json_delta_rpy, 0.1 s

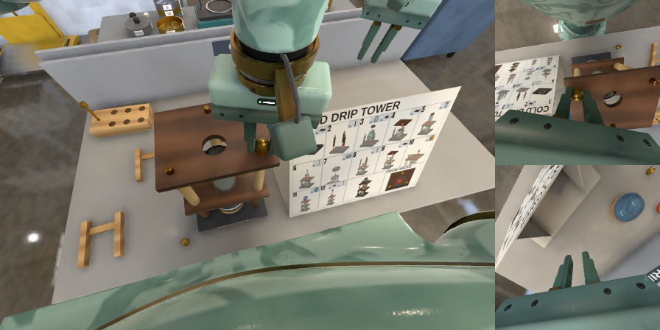R 501 -391 1021, 0 0 -100, 58 81 1, 19. L 300 -75 1058, 0 -1 -100, 37 93 0, 21. Base. Camera 152 -16 1295, 45 -11 -89, -24 -97 0

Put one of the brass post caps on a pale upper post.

{"left": {"position": {"x": -0.1, "y": 0.1, "z": -1.4}, "grip": 0.00}}
